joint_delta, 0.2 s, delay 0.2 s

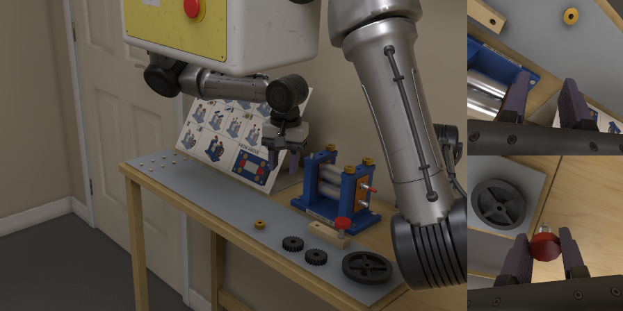R joints -14 33 -21 123 25 -95 4, 273 -261 138, 0 1 -100, 50 -87 0, 34. L joints 25 31 -75 119 32 -95 103, 276 87 150, 0 0 -100, -44 90 0, 37. Torso joints 625. Base. Camera -568 -680 668, 61 68 -40, 75 -67 1

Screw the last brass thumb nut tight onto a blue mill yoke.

R501500500499500500500466 L381499488463377563666500
